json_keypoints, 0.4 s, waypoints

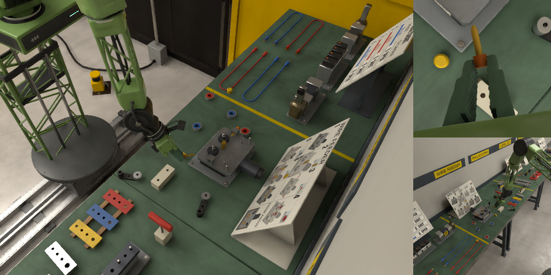R 891 -140 78, 47 21 -86, 75 -61 26, 14. Base. Camera 1310 -701 1040, -32 55 -77, 86 51 1
{"arm": {"points": [835.0, -164.8, 181.6, 878.4, -129.5, 74.0, 904.0, -150.5, 82.9]}, "base": [0.0, 0.0, 0.000]}

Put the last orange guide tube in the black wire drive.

{"arm": {"points": [890.3, -203.1, 177.6, 934.4, -154.3, 76.7, 952.3, -159.5, 84.0]}}
